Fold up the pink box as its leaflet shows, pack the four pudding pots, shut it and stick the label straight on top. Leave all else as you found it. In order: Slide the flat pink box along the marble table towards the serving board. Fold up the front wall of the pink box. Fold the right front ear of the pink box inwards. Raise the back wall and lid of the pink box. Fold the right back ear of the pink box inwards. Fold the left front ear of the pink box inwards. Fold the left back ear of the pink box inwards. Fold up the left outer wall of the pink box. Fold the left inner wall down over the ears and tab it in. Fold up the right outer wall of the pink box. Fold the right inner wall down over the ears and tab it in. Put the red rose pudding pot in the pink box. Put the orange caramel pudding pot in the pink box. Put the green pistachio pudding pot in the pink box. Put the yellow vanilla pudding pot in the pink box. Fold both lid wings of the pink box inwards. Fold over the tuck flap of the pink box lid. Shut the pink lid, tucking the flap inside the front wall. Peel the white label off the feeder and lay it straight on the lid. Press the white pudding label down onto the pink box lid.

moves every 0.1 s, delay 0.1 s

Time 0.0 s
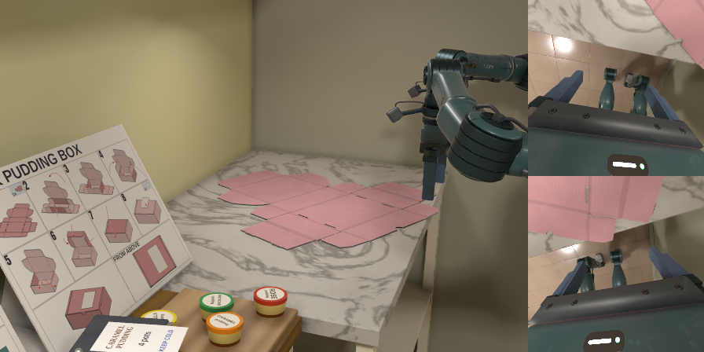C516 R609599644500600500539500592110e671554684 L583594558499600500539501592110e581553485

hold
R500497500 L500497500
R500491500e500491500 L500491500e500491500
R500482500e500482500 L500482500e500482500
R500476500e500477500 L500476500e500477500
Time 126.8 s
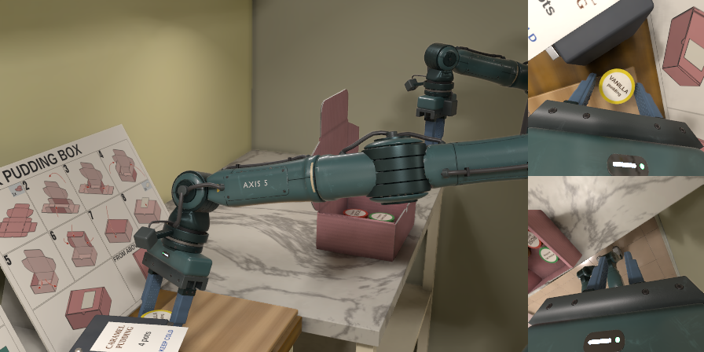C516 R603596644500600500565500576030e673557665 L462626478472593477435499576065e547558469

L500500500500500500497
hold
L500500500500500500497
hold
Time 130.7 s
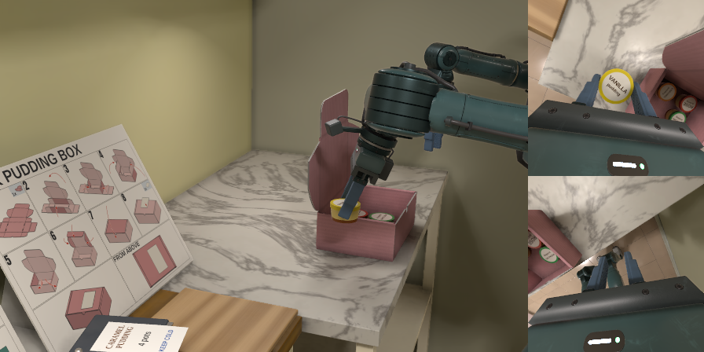C516 R603596644500600500565500576030e673556665 L542601551465593505516500599054e547536479

L527504548500514500500
L525504549500514500500e505503544
L524504549501513500500e508502543
L522504546501512500500e510503540
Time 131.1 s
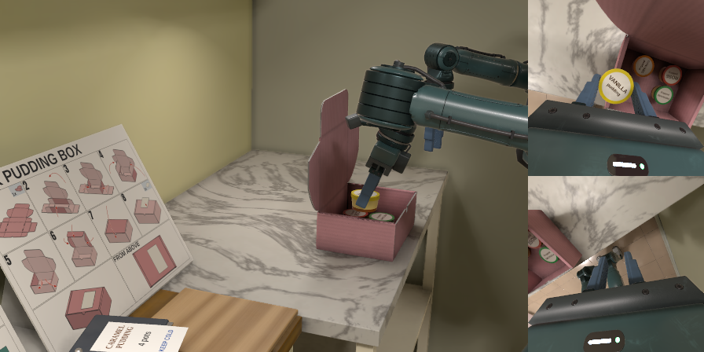C516 R603596644500600500565500576030e673556665 L553603573466593512535501594054e549537499

L514503528501508500500
L505501510
hold
hold
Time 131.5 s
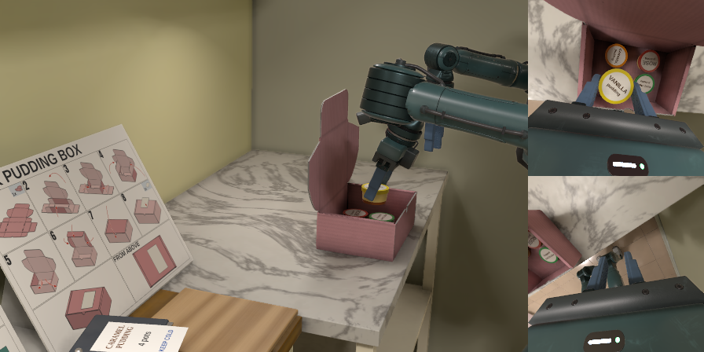C516 R603596644500600500565500576030e673557665 L558604583467593516544500590054e551538505

R496497500500492501515 L500515499
R493494500500485502500 L500530499
R491493500499482503500 L500537499
R491493500499482503500 L500535500
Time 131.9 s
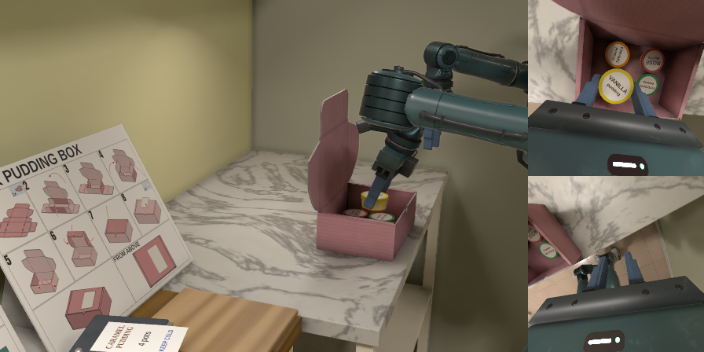C516 R601594644498600499554501584030e672557666 L558612582467593516544500590054e550544506

R491493500500482503500 L501531500e501516506
R491493500500482503500 L500527499e501511504
R491494499499482503500 L500521499e500510501
R491494499499481503500 L500515500500500500515
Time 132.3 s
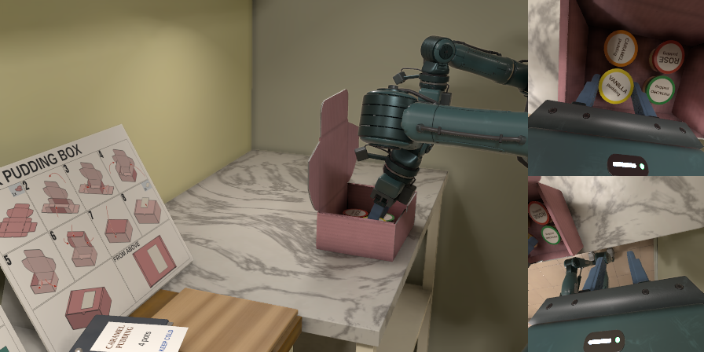C516 R597591644494600497529504596045e669558666 L558626582467593516544500590054e550550508

R491492500499482503500 L500507501
R491493500500482503500
R491493499500482503500 L500500500
R491493499500482503500 L500497499
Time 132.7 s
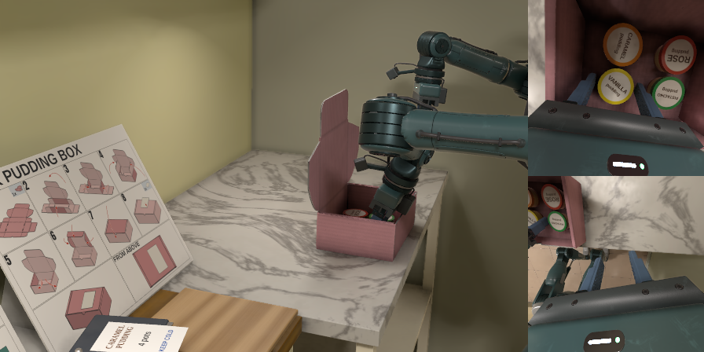C516 R593588644491599494501506600045e666558666 L558628582467593516544500590069e551552508

R492493499499482503500 L500478500
R492493500499482503500 L499458500500501500500
R492493500500482503500 L499449497500502500500e498471489
R492493499500482503500 L496450492501505500497e497470481
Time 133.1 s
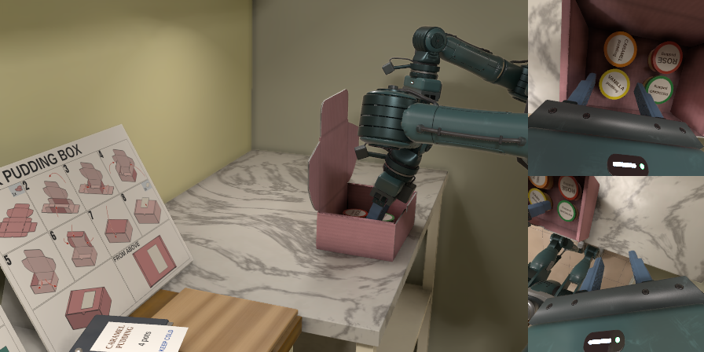C516 R589585644489599490474507596045e663559666 L558616582468593517545500590069e550544505

R491493499499482503500 L491458483503510501496e494476467
R491494499499482503500 L487468476504514501500e492484454
R491493499500482503500 L485476472505516501497e493492447
R492493499500482503500 L485482471505517502500e496496445
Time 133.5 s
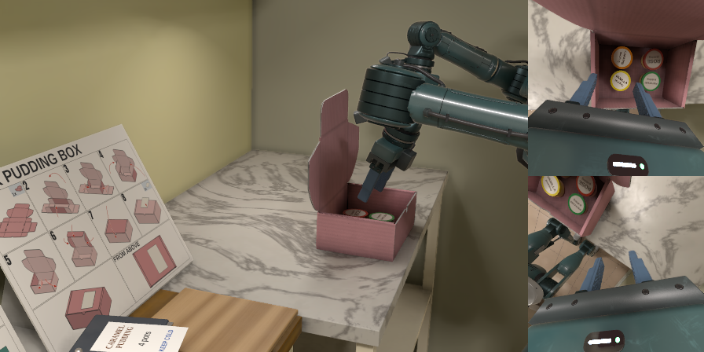C516 R586582643488598485449507585045e659559666 L554599574470592526558496581062e547536487

R492493499500482503500 L485484471505517502497
R492493500500482503500 L485484472504517502500
R492493500499482503500 L485484471504517502497
R492493499499482503500e492494500 L485484471505517502500
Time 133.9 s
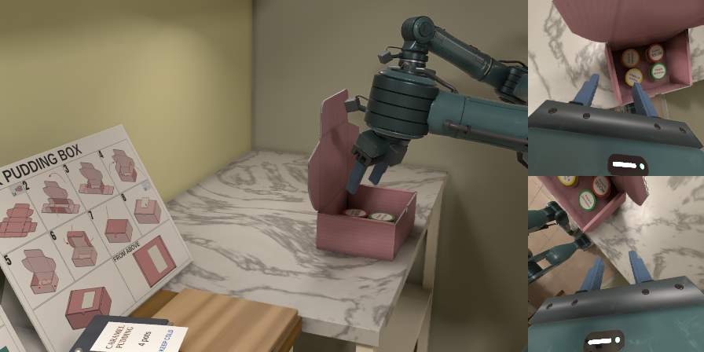C516 R582579643488598481427504568045e654560665 L548592561475588540577494563056e549537464

R492493499500482503500e492491500 L486484472505517501497
R492493500500482503500e489495499 L485484472505518501500
R492494500500482502500e490494499 L482485475505518502497
R493494500500484502500e491492499 L478488479505517502500
